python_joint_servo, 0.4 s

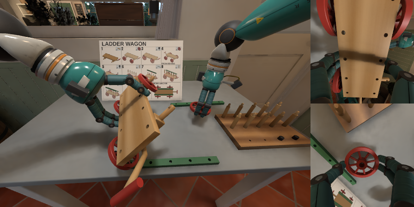R joints 90 51 -103 81 -78 56 70, 514 -201 800, -1 9 -100, -89 44 5, 72, tips 0 -46 146, 12 42 146, -12 42 147. L joints 56 60 -60 115 -97 42 -21, 420 52 879, 15 -69 -71, 15 -69 71, 98, tips 0 59 146, 12 -56 147, -12 -56 147. Torso joints 479. Base. Head -3 36. Camera 196 -4 1050, 81 -4 -58, -5 -100 0
right.servo_j([1.569, 0.890, -1.793, 1.418, -1.358, 0.970, 1.230])
right.gripper.move(0.072)
right.move_thumb(0.000, -0.046, 0.146)
right.move_index(0.012, 0.042, 0.146)
right.move_middle(-0.012, 0.042, 0.147)
left.servo_j([0.971, 1.040, -1.045, 2.003, -1.685, 0.732, -0.360])
left.gripper.move(0.098)
left.move_thumb(0.000, 0.059, 0.146)
left.move_index(0.012, -0.056, 0.147)
left.move_middle(-0.012, -0.056, 0.147)
torso.move(0.479)
base.move(0.000, 0.000, 0.000)
head.move(-0.051, 0.620)

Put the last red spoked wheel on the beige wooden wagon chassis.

right.servo_j([1.611, 1.004, -1.750, 1.572, -1.202, 0.944, 1.415])
right.gripper.move(0.057)
right.move_thumb(0.000, -0.018, 0.141)
right.move_index(0.012, 0.018, 0.142)
right.move_middle(-0.012, 0.018, 0.142)
left.servo_j([0.971, 1.041, -1.045, 2.004, -1.685, 0.732, -0.359])
left.gripper.move(0.083)
left.move_thumb(0.000, 0.034, 0.146)
left.move_index(0.012, -0.034, 0.147)
left.move_middle(-0.012, -0.034, 0.147)
head.move(-0.053, 0.619)
